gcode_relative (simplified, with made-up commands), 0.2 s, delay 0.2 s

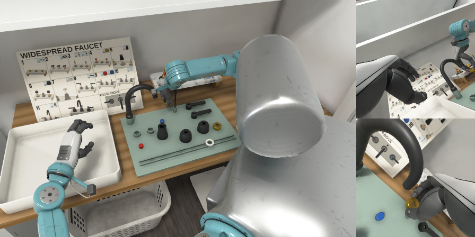R 550 -236 80, -3 -5 -100, 82 -57 0, 27, tips 15 25 124, 21 67 125, 4 68 125. L 588 109 148, 35 -78 -52, -37 39 -84, 40, tips 15 -19 124, 21 -75 125, 4 -74 125. Base. Camera 81 375 709, 40 -60 -69, -82 -57 2

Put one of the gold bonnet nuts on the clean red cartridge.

T1 G91 G1 X23.1 Y-27.5 Z21.5 A-0.1 B0.1 C8.0 S12.3
T2 G91 G1 X0.0 Y0.0 Z0.0 A0.0 B0.0 C0.0 S40.4
